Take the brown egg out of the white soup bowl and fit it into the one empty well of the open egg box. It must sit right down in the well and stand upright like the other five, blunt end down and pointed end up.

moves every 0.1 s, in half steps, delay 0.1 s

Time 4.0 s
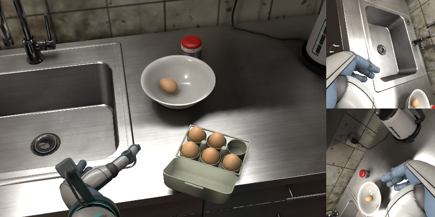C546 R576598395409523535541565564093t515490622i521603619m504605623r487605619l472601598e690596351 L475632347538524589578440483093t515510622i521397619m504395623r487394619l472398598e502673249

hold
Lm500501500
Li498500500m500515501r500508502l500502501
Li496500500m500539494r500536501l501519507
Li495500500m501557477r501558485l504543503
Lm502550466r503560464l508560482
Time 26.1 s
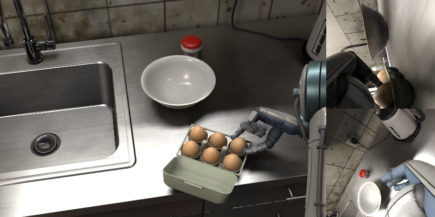C546 R576598395409523535541565564093t515490622i521603619m504605623r487605619l472601598e690596351 L542690399423550461553518417011t514475621i515431623m507467570r492472564l483468556e559602352

hold
L500502500
L500504500
L502508500
L502510500
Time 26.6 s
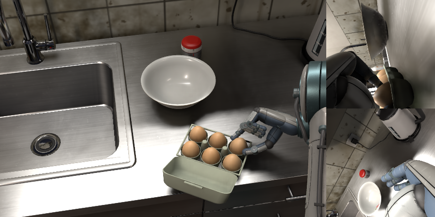C546 R576598395409523535541565564093t515490622i521603619m504605623r487605619l472601598e690596351 L542690399423550461553519417011t514475621i515431623m507467570r492472564l483468556e559603352

L500500500
hold
hold
hold
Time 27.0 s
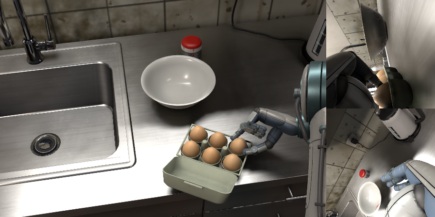C546 R576598395409523535541565564093t515490622i521603619m504605623r487605619l472601598e690596351 L542691399423550461553518417011t513475621i515431623m507467570r492472564l483468556e559603352

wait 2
Lt503488497i502515497
Lt502495499i501507499r500500499
Lt500501500i500499500r500500499
Lt500502500i500497500r499500500
Lt500502500r499500500
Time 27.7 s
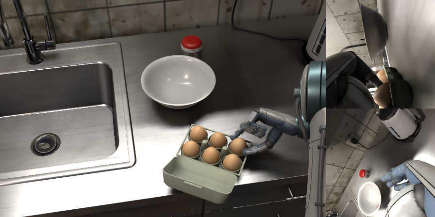C546 R576598395409523535541565564093t515490622i521603619m504605623r487605619l472601598e690596351 L542690399423550461553518417013t513476621i515429623m507467570r492472564l483468556e559603352

Lr500500499
Lm500500501r501500500l500500501
Lt501502500
hold
L502500498t501503500
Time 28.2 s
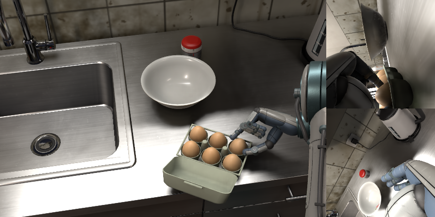C546 R576598395409523535541565564093t515490622i521603619m504605623r487605619l472601598e690596351 L542691399423550461553519417014t513476621i515428623m507467571r492472565l483468556e559603352

hold
L500498502492498497500t501503501
L499498508483496491500r499500500
L498500510476494488500t501501501m500500502r499500502l500500502
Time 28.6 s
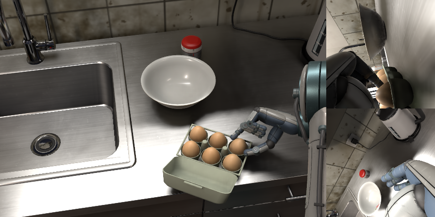C546 R576598395409523535541565564093t515490622i521603619m504605623r487605619l472601598e690596351 L542690399424550458554514417017t514479621i515428623m507467571r492472565l483468557e559603352

L496504510473494490500t501499500i500499500m500500506r499499505l500501506
L497504506481494493500m499500508r500499505l500501508
Lm499498510l500500506
L500500500r500499503
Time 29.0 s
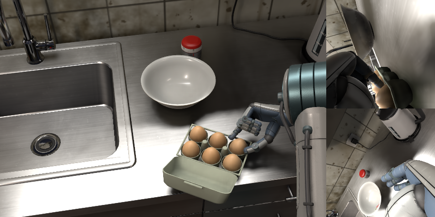C546 R576598395409523535541565564093t515490622i521603619m504605623r487605619l472601598e690596351 L542691401429547448558497419017t514479622i515427623m507467578r492471571l482470563e554605354

Lm500497506r500499503l500499502
Lm500499503r500499503l500499502
L500502502m500499503r500499503l500499502
L500504502t501498500i500501500m500499502r499499504l500499506
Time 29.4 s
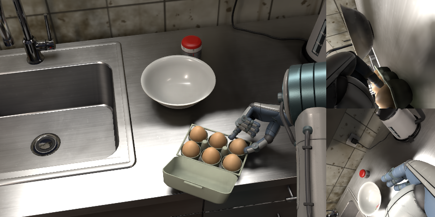C546 R576598395409523535541565564093t515490622i521603619m504605623r487605619l472601598e690596351 L542691401429547448558498419018t514479622i515427623m507465585r492470574l482468565e554605354

Lt501495500i500503500
Lt501500500i500503500
Li500504500
Li500504500
